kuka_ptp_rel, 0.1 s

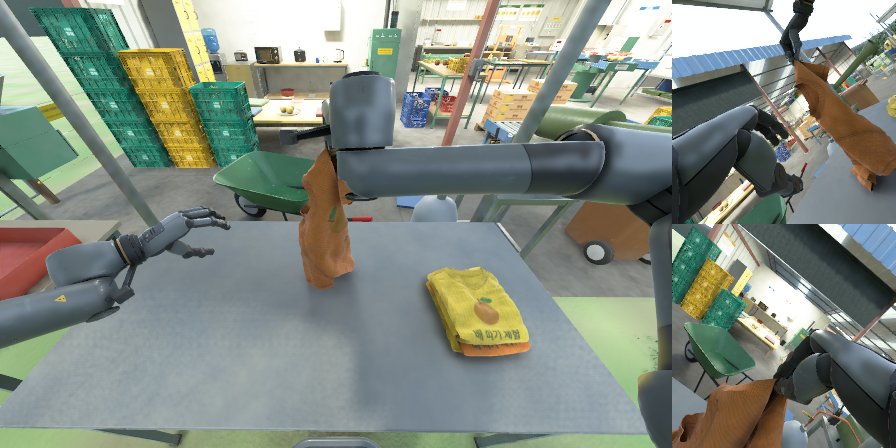R joints 97 59 -76 124 38 -78 91, 593 7 480, 50 6 -86, 86 8 51, 0, tips 15 38 124, 24 49 124, 6 50 126, -13 48 121. L joints -32 105 -2 119 47 34 32, 517 293 281, 49 -50 -71, -49 51 -71, 60, tips 17 -8 124, 27 -85 124, 6 -85 124, -16 -85 121. Torso joints 709. Base. Head 0 42. Camera 134 0 671, 74 0 -67, 0 -100 0

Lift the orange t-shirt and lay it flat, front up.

R: PTP_REL {A1 -0.21, A2 1.85, A3 1.30, A4 0.28, A5 0.09, A6 2.45, A7 -1.89}
L: PTP_REL {A1 0.23, A2 0.07, A3 -0.25, A4 0.01, A5 0.12, A6 0.02, A7 -0.08}
L: GRIP(60.4)
